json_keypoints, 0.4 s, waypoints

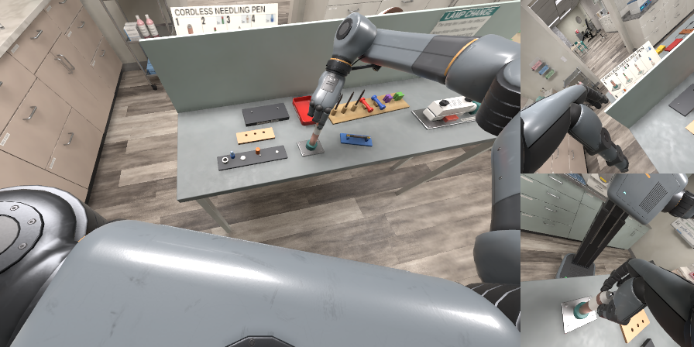R 550 -107 140, 1 -1 -100, -92 38 -2, 11, tips 15 26 123, 25 62 125, 6 45 64, -13 42 57. L 500 361 452, 0 0 -100, -97 -26 0, 96, tips 17 13 122, 29 -106 123, 6 -107 125, -18 -107 121. Base. Head 10 62. Camera 114 11 552, 47 8 -88, 17 -98 0
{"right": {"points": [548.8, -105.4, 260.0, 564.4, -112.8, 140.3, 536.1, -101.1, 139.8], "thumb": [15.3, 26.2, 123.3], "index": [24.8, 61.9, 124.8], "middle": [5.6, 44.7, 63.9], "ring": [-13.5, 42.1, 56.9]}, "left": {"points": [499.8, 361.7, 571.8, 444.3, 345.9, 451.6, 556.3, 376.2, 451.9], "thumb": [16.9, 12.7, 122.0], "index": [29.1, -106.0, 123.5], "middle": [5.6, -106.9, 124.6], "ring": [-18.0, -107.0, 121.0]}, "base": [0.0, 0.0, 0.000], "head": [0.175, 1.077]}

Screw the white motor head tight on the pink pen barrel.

{"right": {"points": [551.1, -105.7, 258.7, 558.1, -115.0, 138.8, 546.2, -98.9, 138.6], "thumb": [16.7, 32.1, 122.3], "index": [24.8, 56.6, 123.8], "ring": [-13.5, 43.1, 56.9]}, "left": {"points": [499.7, 362.3, 571.6, 444.3, 346.6, 451.4, 556.2, 377.0, 451.8]}, "base": [0.1, 0.0, 0.000], "head": [0.175, 1.075]}
